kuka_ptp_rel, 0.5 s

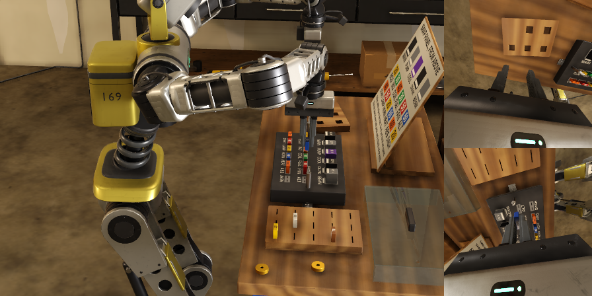R joints 116 40 -109 113 -73 81 -14, 391 -139 152, 0 -1 -100, -99 13 0, 8. L joints 109 60 -101 94 -81 94 -154, 460 328 167, 0 0 -100, -13 -99 0, 39. Torso joints 428. Base. Camera 160 -1653 913, 2 89 -46, 100 -2 0

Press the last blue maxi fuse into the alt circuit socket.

R: PTP_REL {A1 -7.26, A2 -3.28, A3 -4.27, A4 0.03, A5 -8.17, A6 -7.29, A7 3.75}
R: GRIP(0.0)
L: PTP_REL {A1 -0.07, A2 0.08, A3 -0.03, A4 0.03, A5 -0.04, A6 -0.09, A7 -0.06}
